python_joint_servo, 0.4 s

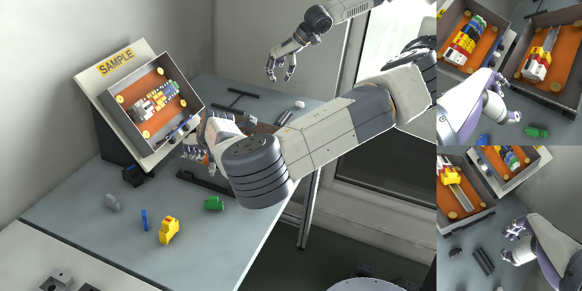R joints 93 42 -112 98 72 -35 27, 589 -125 179, 0 0 -100, 77 64 0, 26, tips 15 26 124, 24 67 125, 7 67 125, -10 40 66, -22 39 59. L joints 53 71 -78 108 55 -37 25, 513 317 104, 0 0 -100, -92 38 0, 40, tips 15 -9 124, 15 -84 126, 6 -43 74, -10 -41 64, -21 -39 59. Torso joints 778. Base. Camera -140 972 837, 55 -60 -59, -73 -68 0
right.servo_j([1.620, 0.737, -1.953, 1.716, 1.264, -0.619, 0.468])
right.gripper.move(0.026)
right.move_thumb(0.015, 0.026, 0.124)
right.move_index(0.024, 0.067, 0.125)
right.move_middle(0.007, 0.067, 0.125)
right.move_ring(-0.010, 0.040, 0.066)
right.move_little(-0.022, 0.039, 0.059)
left.servo_j([0.918, 1.247, -1.355, 1.882, 0.965, -0.641, 0.442])
left.gripper.move(0.040)
left.move_thumb(0.015, -0.009, 0.124)
left.move_index(0.015, -0.084, 0.126)
left.move_middle(0.006, -0.043, 0.074)
left.move_ring(-0.010, -0.041, 0.064)
left.move_little(-0.021, -0.039, 0.059)
torso.move(0.778)
base.move(0.000, 0.000, 0.000)

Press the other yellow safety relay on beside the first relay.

right.move_thumb(0.014, 0.026, 0.124)
right.move_little(-0.021, 0.039, 0.059)
left.servo_j([0.924, 1.344, -1.379, 1.692, 1.737, -0.559, -0.585])
left.move_ring(-0.010, -0.040, 0.066)
left.move_little(-0.021, -0.040, 0.060)
